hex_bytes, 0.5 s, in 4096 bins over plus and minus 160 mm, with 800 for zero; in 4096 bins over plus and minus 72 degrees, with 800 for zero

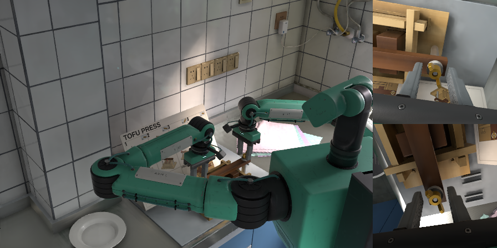R 242 902 1362, 0 100 0, -58 0 81, 38. L 56 901 1202, -1 100 0, -78 -1 -62, 38. Base. Camera 1048, 1 49 87, 100 -1 0

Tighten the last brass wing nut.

68A80D4DB80080080096C8C98A44F88008008009AE800800800
